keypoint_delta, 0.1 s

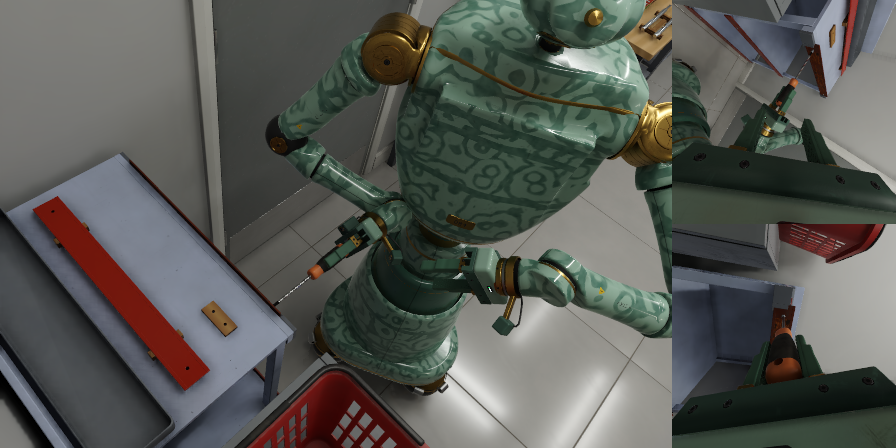R 114 928 553, -71 -1 -71, 27 -93 -26, 33. L 295 802 467, -75 60 29, -59 -80 13, 50. Base. Camera 1838, 12 81 57, 99 -14 0

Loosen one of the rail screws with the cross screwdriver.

R501500501509470490492531507 L500500499 B500500500
